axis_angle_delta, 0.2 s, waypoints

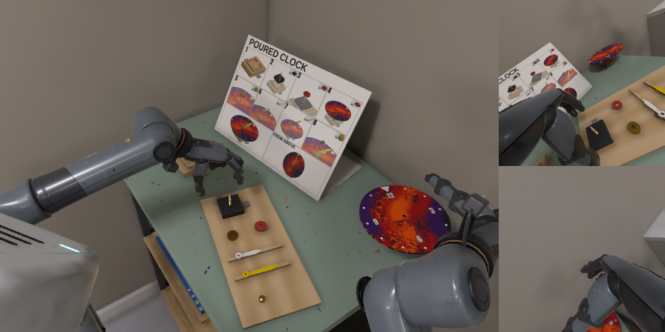R 636 -27 353, 67 73 -16, 70 -69 -21, 96, tips 17 -13 122, 29 106 123, 6 107 125, -18 107 121. L 496 428 102, 6 -11 -99, -96 25 -9, 76, tips 17 -1 123, 28 -93 125, 6 -93 125, -13 -40 67. Camera 129 -144 783, 46 57 -68, 77 -63 -1

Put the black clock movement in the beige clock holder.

right position: -0.1 0.1 0.0; rotation: 0.35 -0.03 0.93 0.6; thumb: 0.0 0.0 0.0
left position: 1.9 -0.9 -1.8; rotation: 0.75 0.40 -0.52 7.6; gripper: 7.5; thumb: 0.0 0.0 0.0; index: 0.0 0.0 0.0; middle: 0.0 0.0 0.0; ring: 0.0 0.0 0.0
